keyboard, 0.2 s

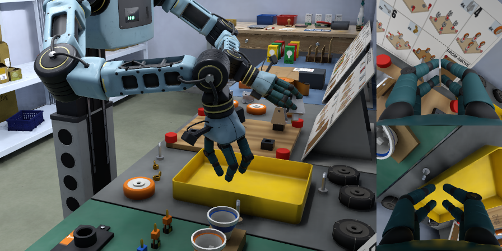R 87 371 765, 20 97 12, -54 1 84, 13, tips 18 -14 131, 19 15 131, -19 14 131, -19 -14 131. L 307 332 1127, 87 46 -19, 3 -42 -91, 0, tips 18 7 129, 19 -5 128, -19 -4 127, -19 8 130. Base. Camera 1316, 0 34 94, 100 1 0

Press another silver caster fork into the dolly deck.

L> a48 f4 s26 i10 e9 l8
